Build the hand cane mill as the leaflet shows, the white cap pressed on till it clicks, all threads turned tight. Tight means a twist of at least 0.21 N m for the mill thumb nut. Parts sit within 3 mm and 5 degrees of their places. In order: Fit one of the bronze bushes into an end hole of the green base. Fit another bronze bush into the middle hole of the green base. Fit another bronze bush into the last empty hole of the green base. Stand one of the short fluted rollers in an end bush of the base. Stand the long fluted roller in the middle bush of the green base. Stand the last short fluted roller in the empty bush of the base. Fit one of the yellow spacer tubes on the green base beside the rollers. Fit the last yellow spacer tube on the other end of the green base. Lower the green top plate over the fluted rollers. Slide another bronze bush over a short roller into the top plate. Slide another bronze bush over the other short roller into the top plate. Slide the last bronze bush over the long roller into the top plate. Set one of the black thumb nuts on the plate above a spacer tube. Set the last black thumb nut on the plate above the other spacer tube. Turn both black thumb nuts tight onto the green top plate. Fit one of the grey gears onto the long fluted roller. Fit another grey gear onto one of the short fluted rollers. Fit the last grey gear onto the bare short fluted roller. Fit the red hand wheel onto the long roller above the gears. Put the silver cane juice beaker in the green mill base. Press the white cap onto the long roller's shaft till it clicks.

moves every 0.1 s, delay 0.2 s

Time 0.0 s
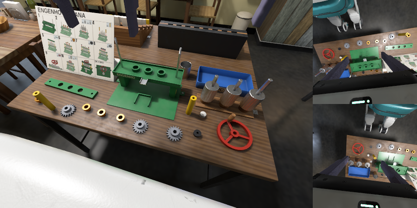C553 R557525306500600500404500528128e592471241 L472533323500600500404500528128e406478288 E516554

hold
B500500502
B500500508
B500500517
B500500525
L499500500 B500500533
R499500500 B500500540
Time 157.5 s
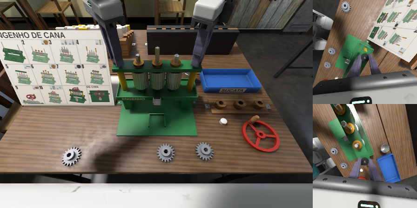C555 R532569341500600500571500571028e590501292 L468569341500600500460500592028e408514296 E500555

R500500500500558500500 L500500500500558500500
R500500500500558500500e495489496 L500500500500557500500
R500500500500558500500 L500500500500557500500
R500500500500558500500 L500500500500558500500e501502501
R500500500500558500500 L500500500500558500500
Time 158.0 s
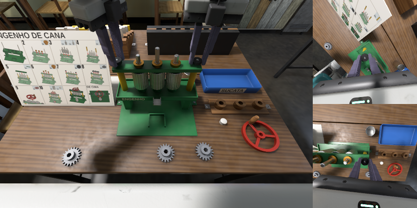C555 R532569341500600500595500468028e587496290 L468569341500600500564500576028e409517297 E500555

R500500500500558500500 L500500500500558500500
R500500500500558500500e493487495 L500500500500558500500e501502500
R500500500500558500500 L500500500500558500500
R500500500500554500500 L500500500500554500500
R500500500500533500500 L500500500500533500500
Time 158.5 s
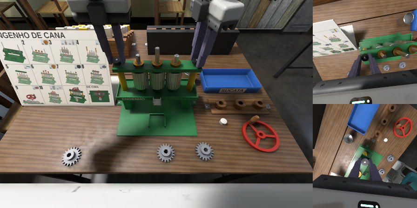C555 R532569341500600500512500401028e584490288 L468569341500600500597500476028e409519298 E500555

L500500500500511500500
R500500500500501500500 L500500500500502500500
hold
R500500500500500500511 L500500500500500500511
hold
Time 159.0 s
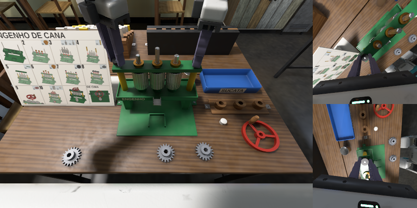C555 R532569341500600500472500404028e583488287 L468569341500600500579500439028e409520298 E500555

hold
hold
hold
hold
R500500500500496500500 L500500500500496500500
R500500500500475500500 L500500500500475500500e500495499
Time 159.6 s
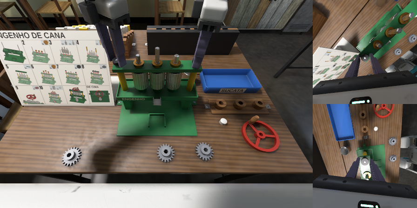C555 R532569341500600500472500404039e583488287 L468569341500600500579500439039e409520298 E500555

R500500500500453500500 L500500500500453500500
R501500501500444500500 L500500501500444500500
R500500500500443500500e506509504 L500500500500443500500e499496499
R500501500500443500500 L500500500500442500500
R500500500500442500500 L500500500500442500500
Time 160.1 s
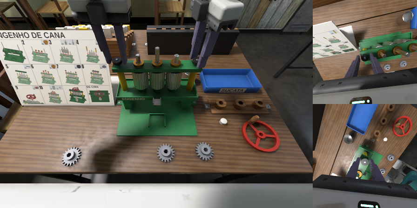C555 R532569341500600500551500414039e586493289 L468569341500600500599500516039e409518297 E500555

R500500500500442500500 L500501500500442500500e499495498
R500500500500442500500 L500500500500442500500
R500500500500442500500e504508503 L500499500500442500500
R500500500500442501500 L500500500500442500500
R500500500500442501500 L500500500500442500500
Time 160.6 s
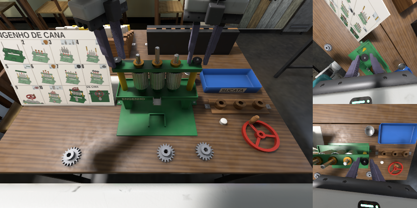C555 R532569341500600500600500508039e588499292 L468569341500600500529500596039e408515297 E500555

R500501500500443500500 L500500500500443500500e500494498
R500500500500443500500 L500500500500443500500
R500500500500442500500e501506502 L500500500500442500500
R500500500500442500500 L500500500500442500500e500493498
R499500500500442500500 L500500500500442499500
